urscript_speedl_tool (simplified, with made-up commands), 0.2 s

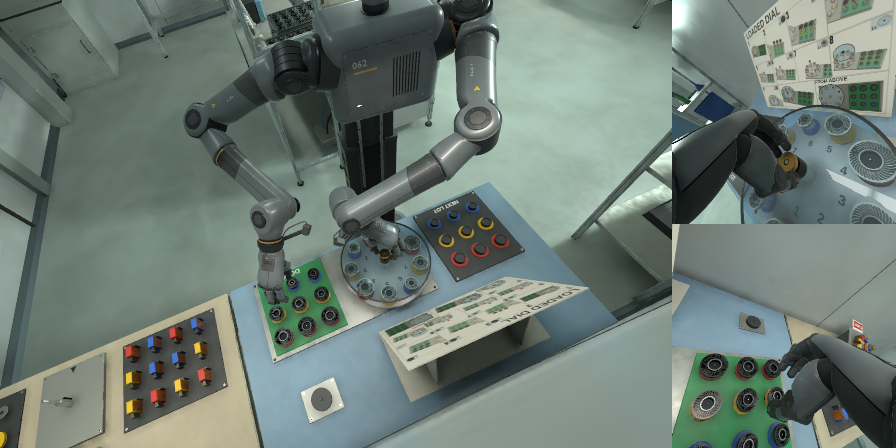R -250 806 332, 1 100 1, -20 1 -98, 44, tips 17 16 124, 26 77 125, 6 77 125, -13 40 66. L 27 843 437, 0 100 0, -97 0 26, 31, tips 17 -23 123, 26 -70 125, 6 -70 125, -13 -40 67. Base. Camera 932, -11 83 54, 99 14 0

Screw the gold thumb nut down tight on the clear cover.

right: speedl(in_tool([0.000, 0.000, 0.000, 0.00, 0.00, 0.00]), a=5)
right: rq_move(137)
right: set_thumb([0.000, 0.000, 0.000])
right: set_index([0.000, 0.000, 0.000])
right: set_middle([0.000, 0.000, 0.000])
right: set_ring([0.000, 0.000, 0.000])
left: speedl(in_tool([0.000, 0.000, 0.003, 0.00, 0.00, 0.02]), a=5)
left: rq_move(196)
left: set_thumb([-0.001, 0.000, 0.000])
left: set_index([-0.003, 0.015, 0.000])
left: set_middle([0.000, 0.018, 0.000])
left: set_ring([0.000, 0.000, 0.000])
set_base([0.000, 0.000, 0.00])
